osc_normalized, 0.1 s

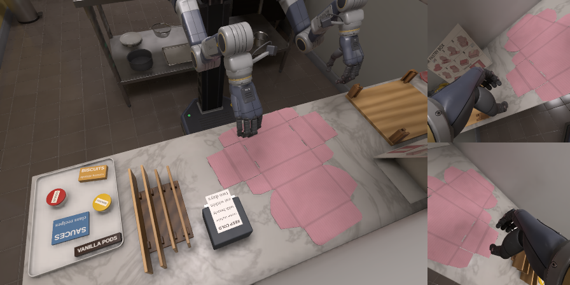R 661 -163 1040, -14 -1 -99, 98 11 -14, 45, tips 15 19 124, 21 78 125, 4 81 125, -12 81 122, -27 83 109. L 549 247 1026, -13 -1 -99, -99 -9 13, 45, tips 15 -19 124, 21 -78 125, 4 -81 125, -12 -81 122, -27 -83 109. Base. Camera 1029 -406 1567, -52 20 -83, 33 94 3

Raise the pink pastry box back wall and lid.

[0.079, -0.057, 0.021, -0.002, 0.020, 0.013, -0.08, 0.000, 0.000, 0.000, 0.000, 0.000, 0.000, 0.000, 0.000, 0.000, 0.000, 0.000, 0.000, 0.000, 0.000, 0.000, 0.139, -0.048, 0.046, 0.001, 0.019, 0.012, -0.08, 0.000, 0.000, 0.000, 0.000, 0.000, 0.000, 0.000, 0.000, 0.000, 0.000, 0.000, 0.000, 0.000, 0.000, 0.000, 0.000, 0.000, 0.000]
